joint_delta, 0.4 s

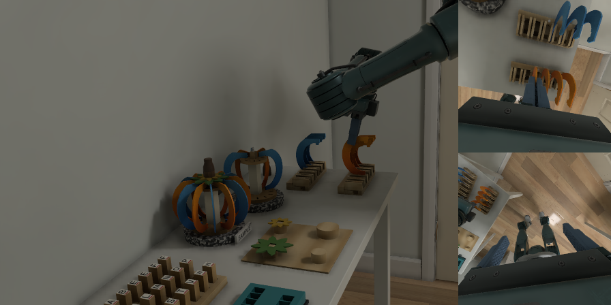R joints 113 29 -81 111 -64 100 -94, 345 -72 406, 0 0 -100, 0 -100 0, 110. L joints 49 48 -62 114 52 -97 94, 434 228 128, 18 12 -98, 60 -80 1, 2. Torso joints 465. Base. Camera -688 1134 518, 87 -42 -27, -46 -89 -8

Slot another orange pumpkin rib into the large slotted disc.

L541592513520597562217498
